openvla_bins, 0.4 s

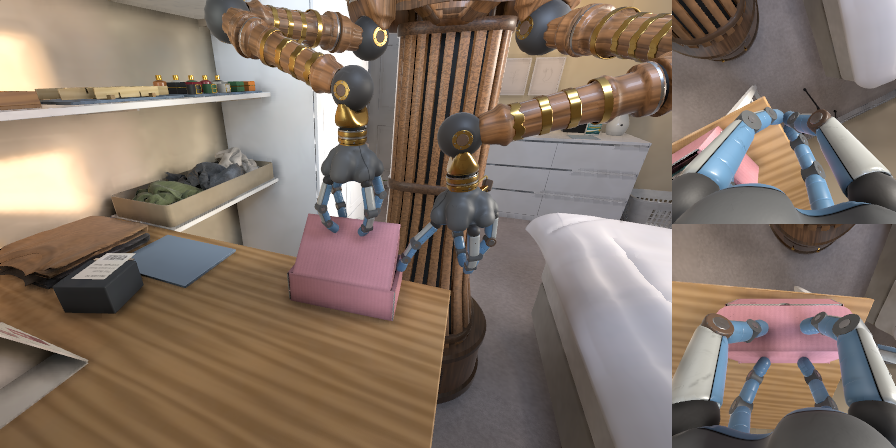R 37 -8 723, 2 89 46, 46 40 -79, 69, tips 0 -44 179, 45 -1 179, 0 45 179, -45 0 179. L 290 86 694, 21 89 41, 98 -17 -13, 132, tips 0 10 179, 13 -1 181, 0 -142 160, -13 0 181. Base. Camera 1235, -1 -91 -42

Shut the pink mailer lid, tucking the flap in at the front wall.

130 134 133 92 123 138 66 128 134 128 127 127 128 128 122 128 133 128 128 128 128 128 128 128 128 152 128 128 128 128 128 128 130 131 130 128 128 128 128 128 128
